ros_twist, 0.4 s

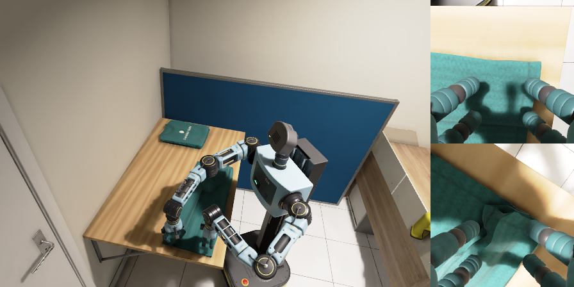R 582 -3 52, 0 0 -100, 100 0 0, 40, tips 19 -28 131, 19 28 131, -19 28 131, -19 -28 131. L 423 87 67, 0 0 -100, 52 85 0, 39, tips 18 28 131, 19 -28 131, -19 -28 131, -19 28 131. Base. Camera 732 730 1259, -32 -71 -62, -93 35 8

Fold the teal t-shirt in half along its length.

right_twist: {linear: {x: -0.002, y: -0.002, z: 0.003}, angular: {x: 0.00, y: 0.00, z: 0.68}}
right_gripper: {position: 0.040}
right_thumb: {thumb_x: 0.000, thumb_y: 0.000, thumb_z: 0.000}
right_index: {index_x: 0.000, index_y: 0.000, index_z: 0.000}
right_middle: {middle_x: 0.000, middle_y: 0.000, middle_z: 0.000}
right_ring: {ring_x: 0.000, ring_y: 0.000, ring_z: 0.000}
left_twist: {linear: {x: 0.002, y: 0.005, z: -0.022}, angular: {x: 0.00, y: 0.00, z: 0.00}}
left_gripper: {position: 0.039}
left_thumb: {thumb_x: 0.000, thumb_y: 0.000, thumb_z: 0.000}
left_index: {index_x: 0.000, index_y: 0.000, index_z: 0.000}
left_middle: {middle_x: 0.000, middle_y: 0.000, middle_z: 0.000}
left_ring: {ring_x: 0.000, ring_y: 0.000, ring_z: 0.000}
cmd_vel: {linear: {x: 0.000, y: 0.000}, angular: {z: 0.000}}
